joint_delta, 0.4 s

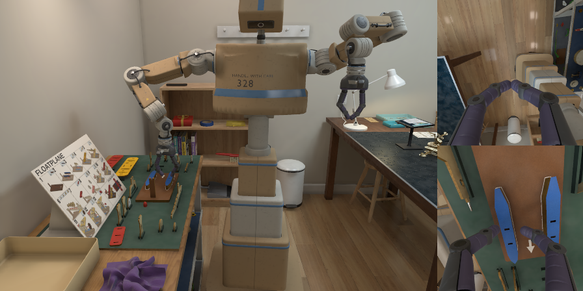R joints 41 76 -86 119 -54 -29 -138, 180 -414 71, -2 0 -100, -16 -99 1, 33, tips 0 -25 146, 0 24 147. L joints 131 45 -115 114 -84 28 -116, 347 321 393, 0 0 -100, 0 -100 0, 0, tips 0 9 145, 0 -5 146. Torso joints 606. Base. Camera 1553 -27 667, -94 -10 -31, -10 99 -1

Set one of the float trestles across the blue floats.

R510522539469472549778501t500500500i500499500 L500500500500500500500501t500498499i500504499 B500500500
